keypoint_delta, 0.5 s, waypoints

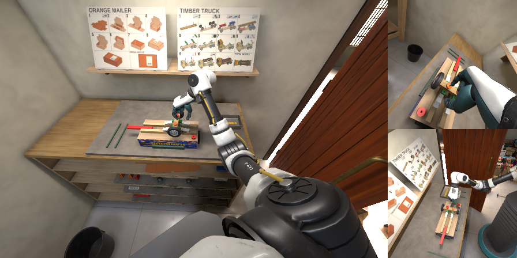R -58 464 526, 0 100 0, -100 0 5, 21, tips 15 21 124, 15 72 125, 7 43 74, -10 40 66, -21 39 59. Base. Head -33 46. Camera 689, 0 72 69, 100 0 0

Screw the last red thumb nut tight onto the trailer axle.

R559549477504500499495500500t500500500i499501500m500500500r500501500l500500500 B500500500 E503499
